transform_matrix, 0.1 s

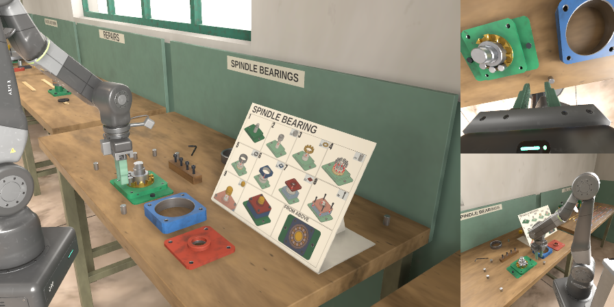R 289 199 89, 0 0 -100, 46 -89 0, 30. Base. Camera 587 -873 576, 0 93 -37, 100 -1 -2
matrix: 0.890 0.455 -0.001 0.289 0.455 -0.890 -0.001 0.199 -0.001 0.000 -1.000 0.089; gripper: 0.030
base: 0.000 0.000 0.000

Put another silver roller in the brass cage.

matrix: 0.833 0.553 -0.001 0.292 0.553 -0.833 -0.001 0.169 -0.001 0.001 -1.000 0.073
